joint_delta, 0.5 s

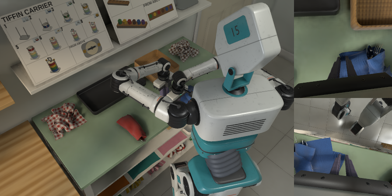R joints 89 -14 -101 86 -93 81 -113, 333 143 793, 6 -1 -100, -55 84 -4, 18. L joints 94 45 -106 107 92 -73 -85, 432 180 794, -2 -7 -100, 56 -83 5, 20. Torso joints 287. Base. Camera -576 505 1942, 66 -14 -74, -21 -98 0

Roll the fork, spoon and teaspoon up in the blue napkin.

R502498494495500508496493 L495494502496495511504490 B500500500
